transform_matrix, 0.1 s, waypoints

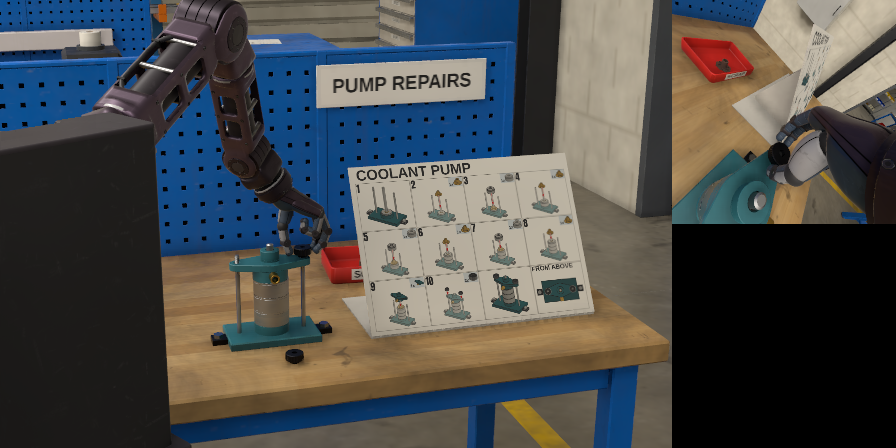R 193 -646 157, 0 -1 -100, -39 -92 1, 33, tips 12 16 104, 20 61 105, 5 62 105, -8 36 47, -18 34 43. Base. Camera -1015 494 712, 67 -68 -30, -71 -70 0
matrix: 0.921 -0.391 0.004 0.193 -0.391 -0.921 -0.009 -0.646 0.007 0.007 -1.000 0.157; gripper: 0.033; thumb: 0.012 0.016 0.104; index: 0.020 0.061 0.105; middle: 0.005 0.062 0.105; ring: -0.008 0.036 0.047; little: -0.018 0.034 0.043
base: 0.000 0.000 0.000

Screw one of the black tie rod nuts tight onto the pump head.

matrix: 0.887 0.462 0.008 0.193 0.462 -0.887 0.005 -0.645 0.010 -0.001 -1.000 0.156; thumb: 0.013 0.016 0.104; index: 0.021 0.061 0.105; middle: 0.005 0.061 0.105; ring: -0.008 0.034 0.053; little: -0.018 0.033 0.049
base: 0.000 -0.001 -0.001
